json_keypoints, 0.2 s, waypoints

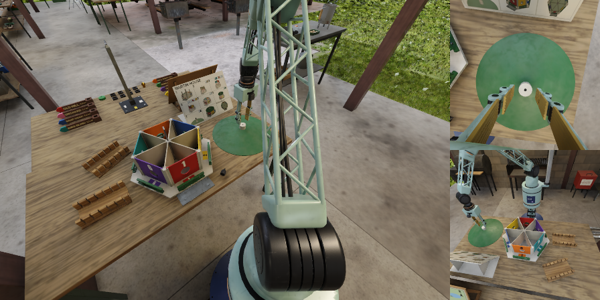R 703 -491 131, 0 0 -100, 0 -100 0, 62. Base. Camera 42 162 848, 53 -40 -74, -61 -80 0
{"arm": {"points": [703.0, -491.1, 250.9, 703.3, -449.4, 131.1, 703.0, -531.8, 130.7]}, "base": [0.0, 0.0, 0.000]}

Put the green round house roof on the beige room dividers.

{"arm": {"points": [703.6, -490.5, 250.5, 703.6, -449.4, 130.5, 703.3, -531.8, 130.6]}, "base": [0.0, 0.2, 0.000]}
